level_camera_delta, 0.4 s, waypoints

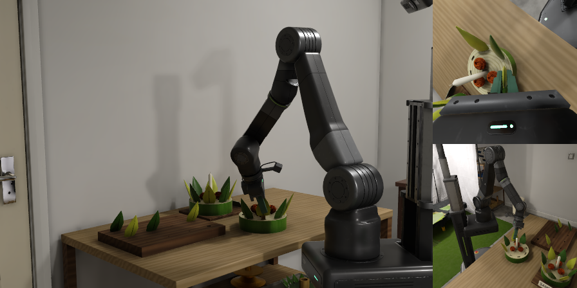R 152 446 1826, 29 89 35, -4 37 -93, 9. Base. Camera 533, 0 13 99, 100 1 0

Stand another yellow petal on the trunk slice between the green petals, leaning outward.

R500510500500500500499
